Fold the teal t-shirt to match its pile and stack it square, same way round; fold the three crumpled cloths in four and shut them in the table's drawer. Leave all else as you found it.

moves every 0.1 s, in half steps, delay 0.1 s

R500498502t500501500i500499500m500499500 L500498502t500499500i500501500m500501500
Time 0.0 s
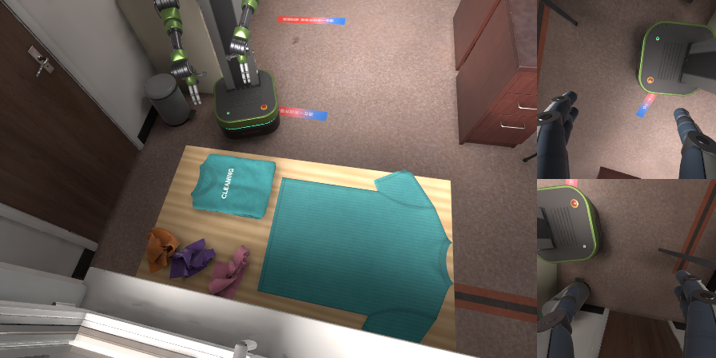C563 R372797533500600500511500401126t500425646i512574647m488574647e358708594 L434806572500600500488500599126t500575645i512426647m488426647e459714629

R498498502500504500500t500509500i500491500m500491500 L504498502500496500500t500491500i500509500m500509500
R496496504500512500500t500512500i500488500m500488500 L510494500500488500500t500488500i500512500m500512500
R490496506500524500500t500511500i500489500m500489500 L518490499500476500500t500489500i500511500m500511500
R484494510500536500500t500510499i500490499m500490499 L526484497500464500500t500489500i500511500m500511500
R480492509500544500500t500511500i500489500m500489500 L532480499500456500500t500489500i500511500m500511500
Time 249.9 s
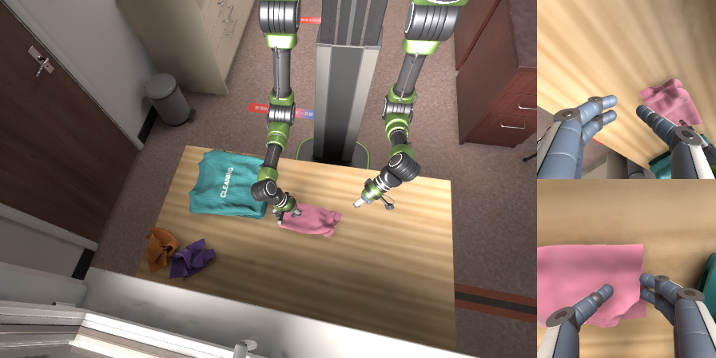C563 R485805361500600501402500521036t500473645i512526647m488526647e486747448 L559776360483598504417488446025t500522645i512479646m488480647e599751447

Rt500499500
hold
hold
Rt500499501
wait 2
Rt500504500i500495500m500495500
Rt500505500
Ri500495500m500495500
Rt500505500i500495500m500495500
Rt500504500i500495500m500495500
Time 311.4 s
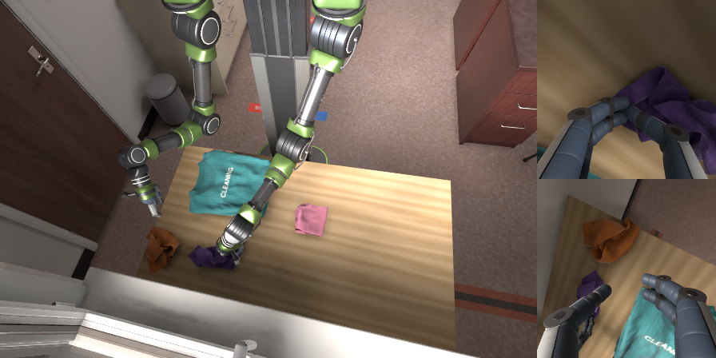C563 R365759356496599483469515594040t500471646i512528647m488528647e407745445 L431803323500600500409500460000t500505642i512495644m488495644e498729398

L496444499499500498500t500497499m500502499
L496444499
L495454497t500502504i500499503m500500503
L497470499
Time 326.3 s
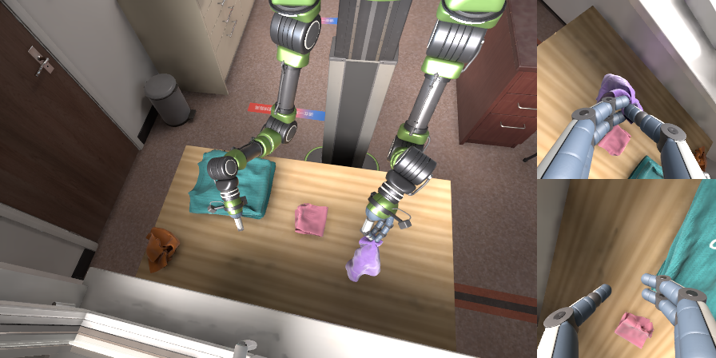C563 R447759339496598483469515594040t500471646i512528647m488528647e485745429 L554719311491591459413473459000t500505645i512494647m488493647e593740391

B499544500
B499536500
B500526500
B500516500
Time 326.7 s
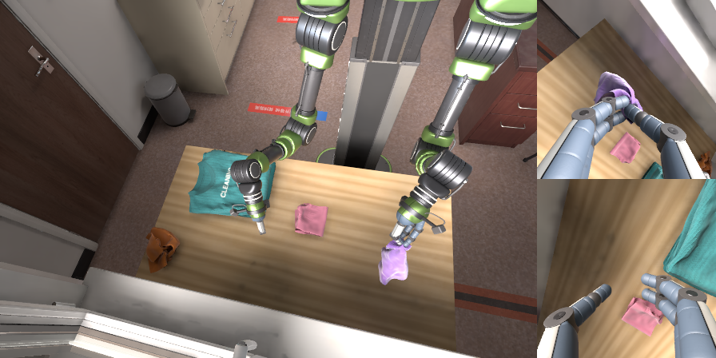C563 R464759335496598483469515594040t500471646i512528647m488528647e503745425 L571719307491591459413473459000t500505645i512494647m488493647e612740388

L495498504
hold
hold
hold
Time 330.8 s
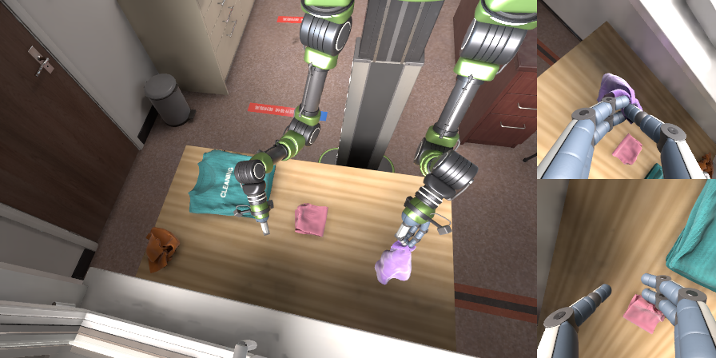C563 R466759335496598483469515594040t500471646i512528647m488528647e507745424 L573719307491591459413473459000t500505645i512494647m488493647e616740387

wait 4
R510498497501500497500 L503498503500498500500
R521498493504500492500 L504498505500494500500
R537498484508498485500 L506498506500490500500
R548498481511498480500 L506498506500486500500
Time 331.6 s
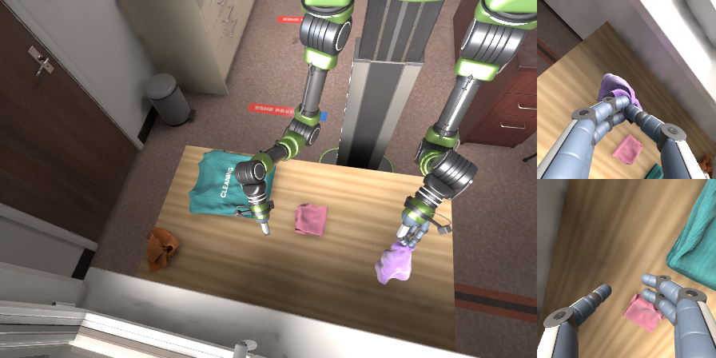C563 R467759335498599484469515594040t500471646i512528647m488528647e507745424 L573719307492591459413473458000t500505645i512494647m488493647e616740387

R556496476512498477500 L506498506498484501500
R559496475513498475500 L508498506498482501500
R559498475513498475500 L509498508498482501500
R559498475513498475500 L509498508500482500500
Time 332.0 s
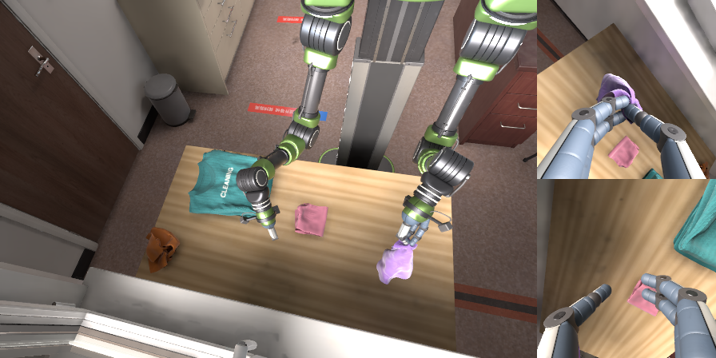C563 R476759331510599490470512595040t500471646i512528647m488528647e506743419 L574719308495591458417473451000t500505645i512494647m488493647e615741389

R557498476511500476500 L507498508500482500500
R559496475511498476500 L509498508500482500500
R559498475513498475500 L509498508500484500500
R559498475513498475500 L509498508500484500500
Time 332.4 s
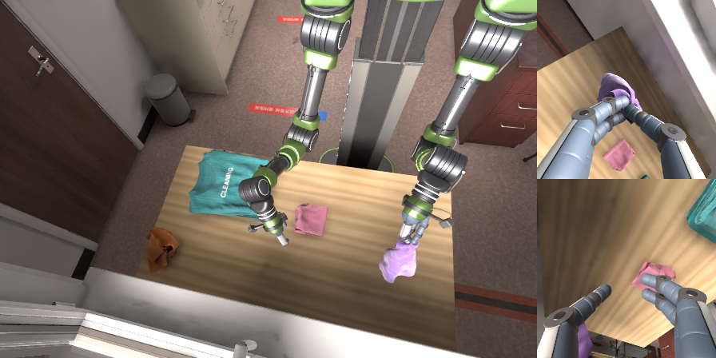C563 R486759327524597498471510595040t500471646i512528647m488528647e505741414 L575719309500591458423473443000t500505645i512494647m488493647e614741390

R561498475514498477500 L506498506500482500500
R563500474512500477500 L506498506500482500500
R571502472512498477500 L508498506500480500500
R575504471510500478500 L509498508500480500500
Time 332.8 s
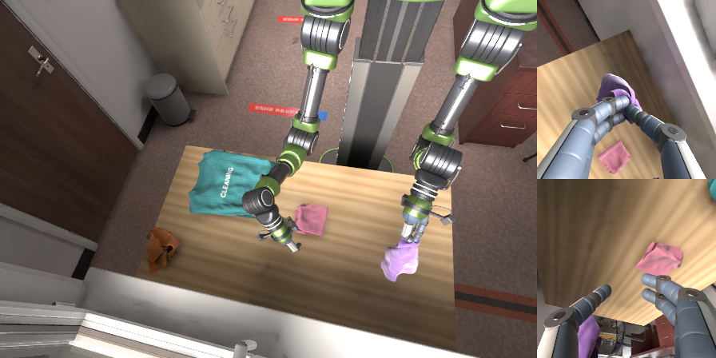C563 R496759322537593506471506595040t500471646i512528647m488528647e505739409 L576719310504591458429473435000t500505645i512494647m488493647e613741391

R580504469510498478500 L509498508498478501500
R583506470510498478500 L509498508498478501500
R585506469510498478500 L509500508500478500500
R583506470510500478500 L508500506500478500500
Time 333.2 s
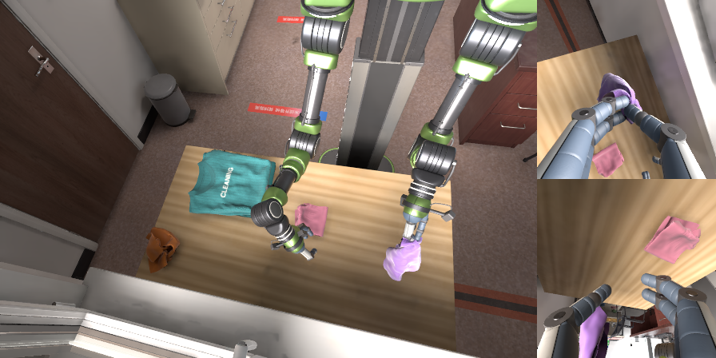C563 R509760317548587512470504595040t500471646i512528647m488528647e507737404 L577719311508591458437472427000t500505645i512494647m488493647e612741392

R583506470510500478500 L508500506500478500500
R581506471511500480500 L508498506500480500500
R570504476509498482500 L506498506500482500500
R555502481507498487500 L506498506500486500500
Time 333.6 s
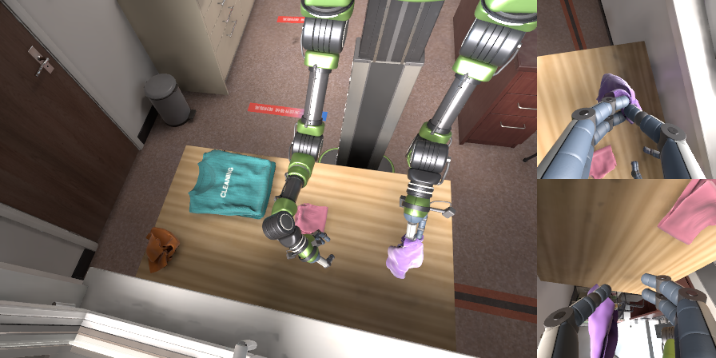C563 R523761312559579517470501595040t500471646i512528647m488528647e510735400 L579719311513591460447472420000t500505645i512494647m488493647e610741392

R534502489503500491500
hold
hold
R501498502500500500500 L501498502
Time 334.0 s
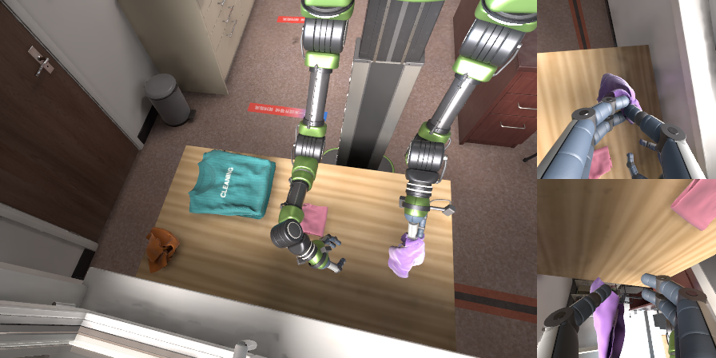C563 R530761309564574520470500595040t500471646i512528647m488528647e511733397 L579719312516591461452473417000t500505645i512494647m488493647e609741392

hold
hold
hold
hold
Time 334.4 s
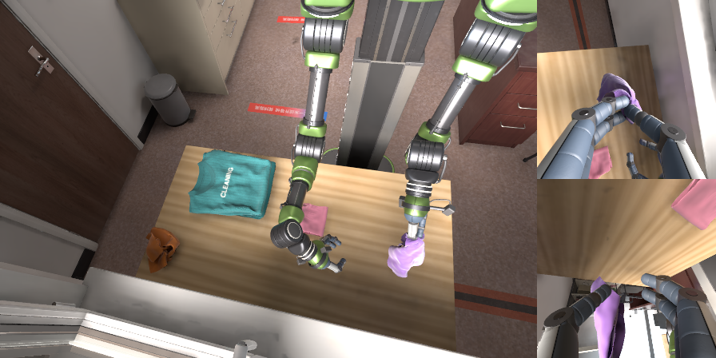C563 R530761309564574520470500595040t500471646i512528647m488528647e511733397 L579719312516591461452473417000t500505645i512494647m488493647e609741392

R499498504
hold
hold
R501498502
hold
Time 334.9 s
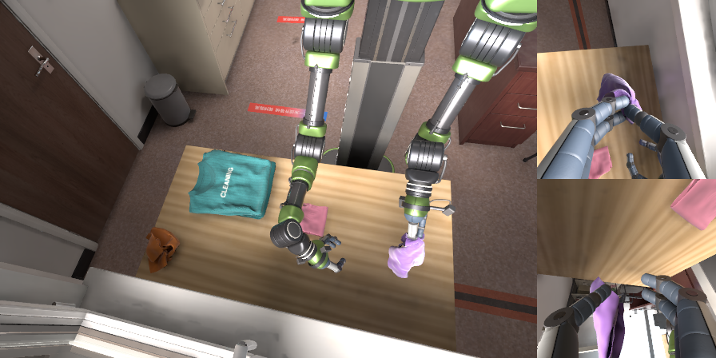C563 R530761309564574520470500595040t500471646i512528647m488528647e511733398 L579719312516591461452473417000t500505645i512494647m488493647e609741392

hold
R504496505495498504500t500502499i500498499m500498499 L500498500
R505494511490494507500t500506499i500495499m500495499
R510492518483488512500t500502500i500498500m500498500 L499498496
R513492523475484514500t500505499i500496499m500495499 L500498494
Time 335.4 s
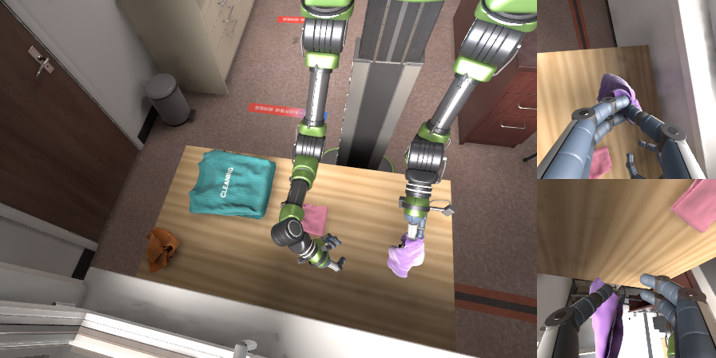C563 R530761310561577519468502595034t500474645i512526646m488525646e512734398 L579719311516591461452473417000t500505645i512494647m488493647e609741392

R517492526472482517500t500498500i500501500m500501500 L500498492
R517490526470480518500 L500498492
R517490526470480518500t500497501i500502501 L500500492
R515490527470480518500t500499501 L500500492
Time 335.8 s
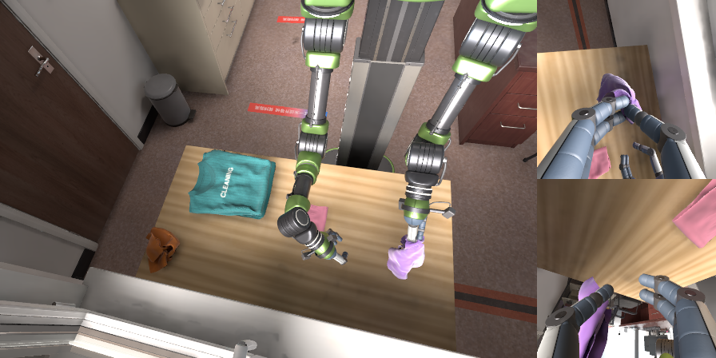C563 R532760314552585512458514590034t500473645i512525646m488525646e514737403 L579719310516591461452473417000t500505645i512494647m488493647e609740391

R515490527470480518500 L498500492
R515490529472480517500 L498498492
R515490529472480517500 L498498492
R515490527472480517500 L500498492
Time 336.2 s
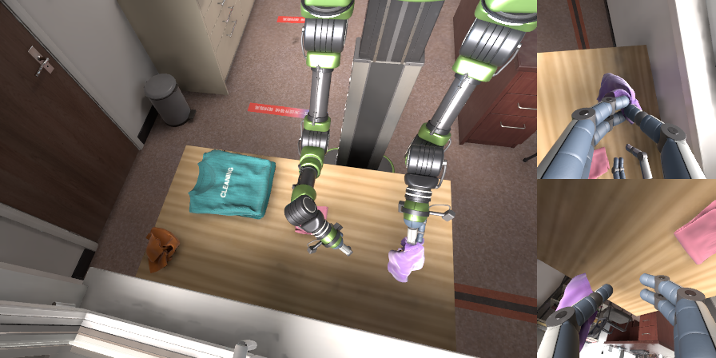C563 R534759318542591502446523581036t500473646i512526647m488526646e517741410 L578719308516591461452473417000t500505645i512494647m488493647e609740390

R515492527470482518500 L499498490
R515492527470482518500 L497498490
R515492529470482518500 L498498492
R515492529470480518500 L498498492
